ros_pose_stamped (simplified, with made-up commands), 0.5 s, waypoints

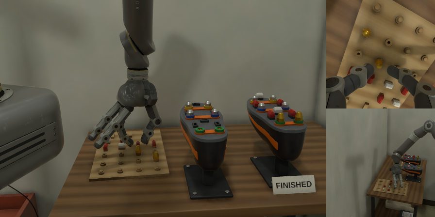R 609 66 62, -5 4 -100, -78 62 7, 23, tips 0 -25 176, 30 124 157, 0 22 178, -30 125 157. Base. Camera -159 -379 427, 86 40 -30, 41 -91 -3
pose: {position: {x: 0.6087, y: 0.0665, z: 0.0624}, orientation: {x: 0.434, y: -0.900, z: -0.031, w: 0.013}}
gripper: {position: 0.0235}
thumb: {thumb_x: 0.0000, thumb_y: -0.0245, thumb_z: 0.1757}
index: {index_x: 0.0303, index_y: 0.1245, index_z: 0.1572}
middle: {middle_x: 0.0000, middle_y: 0.0222, middle_z: 0.1779}
ring: {ring_x: -0.0303, ring_y: 0.1248, ring_z: 0.1567}
base: {forward: 0.0000, left: 0.0000, turn_left: 0.000}

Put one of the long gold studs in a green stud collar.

pose: {position: {x: 0.6094, y: 0.0669, z: 0.0355}, orientation: {x: 0.433, y: -0.901, z: -0.031, w: 0.012}}
gripper: {position: 0.0234}
thumb: {thumb_x: 0.0000, thumb_y: -0.0246, thumb_z: 0.1756}
index: {index_x: 0.0303, index_y: 0.1238, index_z: 0.1580}
middle: {middle_x: 0.0000, middle_y: 0.0219, middle_z: 0.1778}
ring: {ring_x: -0.0303, ring_y: 0.1249, ring_z: 0.1566}
base: {forward: -0.0001, left: 0.0000, turn_left: 0.000}
